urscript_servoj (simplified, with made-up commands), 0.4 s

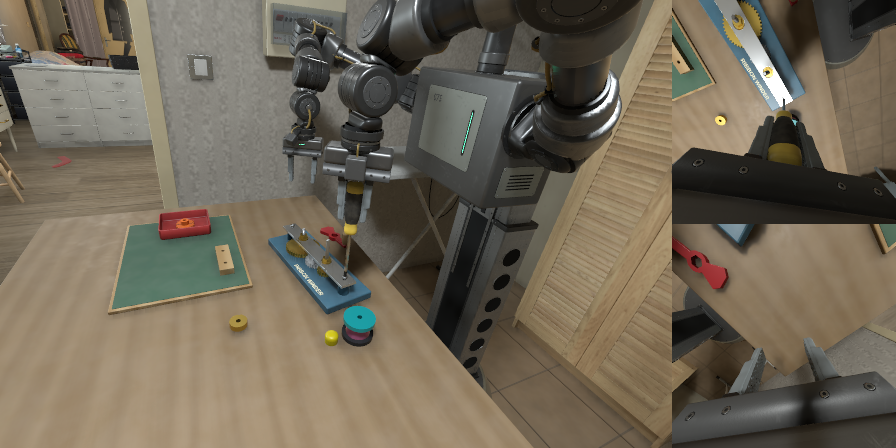R joints 114 31 -115 124 -68 10 -67, 442 -215 110, 0 0 -100, 92 -38 0, 54. L joints 129 28 -119 121 -66 25 60, 453 208 201, 0 0 -100, -88 48 0, 29. Torso joints 705. Base. Camera 672 700 462, -32 -82 -47, -95 32 8
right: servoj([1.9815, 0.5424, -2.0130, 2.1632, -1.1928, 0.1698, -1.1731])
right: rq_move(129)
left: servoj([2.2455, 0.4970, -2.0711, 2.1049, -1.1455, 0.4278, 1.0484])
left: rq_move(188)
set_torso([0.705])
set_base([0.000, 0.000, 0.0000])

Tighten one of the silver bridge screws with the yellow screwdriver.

right: servoj([1.9818, 0.5415, -2.0130, 2.1595, -1.1932, 0.1724, -1.1757])
left: servoj([2.2637, 0.4852, -2.1200, 2.1043, -1.0989, 0.4298, 0.1014])
left: rq_move(254)
set_base([0.000, 0.000, -0.0002])
